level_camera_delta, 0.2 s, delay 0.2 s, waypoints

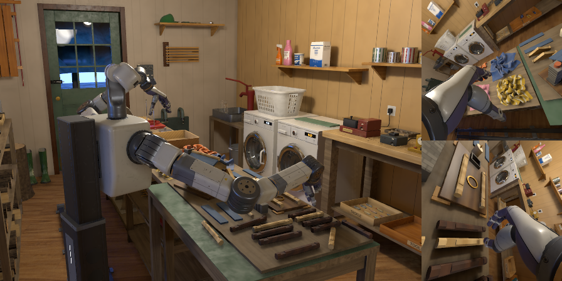R 417 606 1473, 30 95 8, 0 -8 100, 29, tips 15 25 124, 24 68 125, 6 69 125, -10 40 66, -22 39 60. L -269 319 2001, 0 100 0, -77 0 -64, 96, tips 15 12 123, 21 -106 124, 4 -106 125, -13 -107 122, -28 -104 102. Base. Camera 685, 0 23 97, 100 0 0

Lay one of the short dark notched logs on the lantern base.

R481503503493464504501t500499501m500500500r500500500l500500500 L500500499 B500501500
